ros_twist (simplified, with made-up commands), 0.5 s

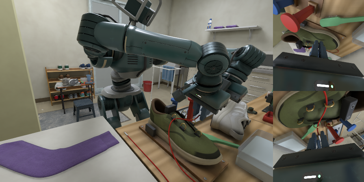R 529 -49 929, -20 43 -88, -97 2 23, 16. L 531 -15 936, -23 -43 -87, 97 -1 -25, 5. Base. Camera 722 -453 1129, -77 55 -31, 57 82 5

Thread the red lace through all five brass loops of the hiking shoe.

right_twist: {linear: {x: 0.000, y: 0.000, z: 0.000}, angular: {x: 0.00, y: 0.00, z: 0.00}}
right_gripper: {position: 0.000}
left_twist: {linear: {x: 0.000, y: 0.000, z: 0.000}, angular: {x: 0.00, y: 0.00, z: 0.00}}
left_gripper: {position: 0.000}
cmd_vel: {linear: {x: 0.000, y: 0.000}, angular: {z: 0.000}}
